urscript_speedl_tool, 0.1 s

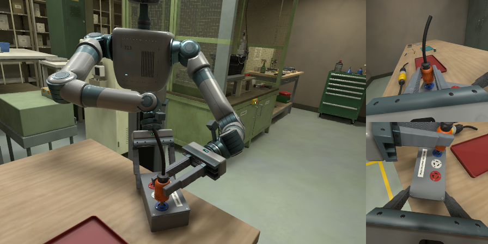R -51 425 616, 18 84 -52, -95 0 -32, 100. L -24 335 478, -74 20 -64, -65 0 76, 37. Camera 451, 3 33 94, 100 -8 0

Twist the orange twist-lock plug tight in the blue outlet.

speedl(in_tool([0.000, 0.000, 0.000, 0.00, 0.00, 0.00]), a=5) # right
rq_move(76) # right
speedl(in_tool([-0.019, -0.004, 0.010, 0.00, 0.00, 0.00]), a=5) # left
rq_move(200) # left
